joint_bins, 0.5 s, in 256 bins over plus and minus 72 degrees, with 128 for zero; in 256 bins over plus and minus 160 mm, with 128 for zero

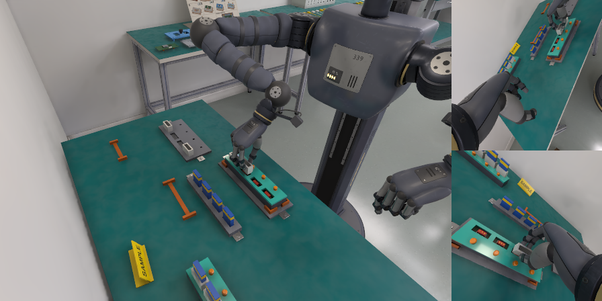R joints 95 27 -111 125 46 -86 114, 457 -65 77, 2 0 -100, 99 -15 2, 14, tips 15 32 124, 24 60 126, 6 61 125, -10 43 56, -22 42 51. L joints 48 93 -43 126 100 -57 -9, 410 317 183, -1 1 -100, -74 67 2, 27, tips 15 -18 124, 15 -76 125, 7 -43 74, -10 -40 66, -21 -39 59. Torso joints 649. Base. Camera 919 356 646, -51 -57 -64, -75 66 1

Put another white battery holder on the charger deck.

126 127 127 127 125 127 130 0 128 128 128 128 128 128 128 128 128 128 128 128 128 128 128 128 128 128 128 128 128 128 72 128 128 128 128 128 128 128 128 128 128 128 128 128 128 128 128 128 128 128
